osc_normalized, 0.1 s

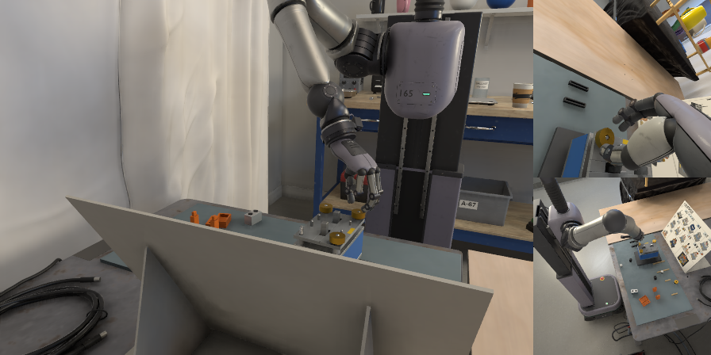R 438 -44 888, 0 -1 -100, 53 85 0, 29, tips 13 19 104, 20 60 105, 5 60 106, -8 34 55. Base. Camera 1099 101 1146, -85 -43 -31, -45 89 0

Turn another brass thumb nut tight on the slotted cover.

[0.003, -0.001, 0.002, -0.002, 0.002, 0.326, 0.29, 0.000, 0.000, 0.000, 0.000, 0.000, 0.000, 0.000, 0.000, 0.000, 0.000, 0.000, 0.000, 0.000, 0.000, 0.000]
